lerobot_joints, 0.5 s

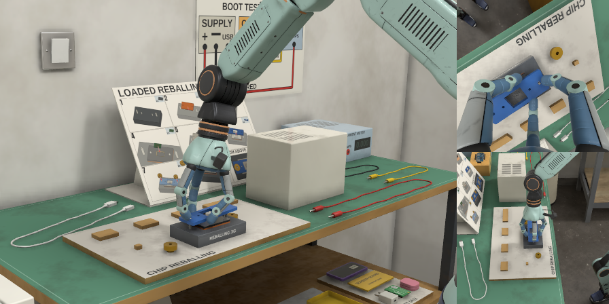R joints 10 38 91 23 44 -39, 546 -35 65, 7 24 -97, 97 21 13, 42, tips 0 -29 147, 21 12 146, -29 17 146. Torso joints 287. Camera -38 959 445, 45 -87 -22, -88 -47 2
{"j1.pos": 9.9, "j2.pos": 38.0, "j3.pos": 91.4, "j4.pos": 22.6, "j5.pos": 44.0, "j6.pos": -39.1, "grip.pos": 30, "thumb_x.pos": 0.0, "thumb_y.pos": -29.4, "thumb_z.pos": 146.7, "index_x.pos": 20.7, "index_y.pos": 12.4, "index_z.pos": 145.6, "middle_x.pos": -28.7, "middle_y.pos": 17.4, "middle_z.pos": 146.3, "t1.pos": 287.4}

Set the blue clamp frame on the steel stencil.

{"j1.pos": 9.9, "j2.pos": 37.9, "j3.pos": 91.4, "j4.pos": 22.6, "j5.pos": 43.9, "j6.pos": -39.1, "grip.pos": 17, "thumb_x.pos": 0.0, "thumb_y.pos": -20.9, "thumb_z.pos": 144.0, "index_x.pos": 19.2, "index_y.pos": 11.2, "index_z.pos": 144.7, "middle_x.pos": -20.3, "middle_y.pos": 6.7, "middle_z.pos": 143.1, "t1.pos": 287.4}
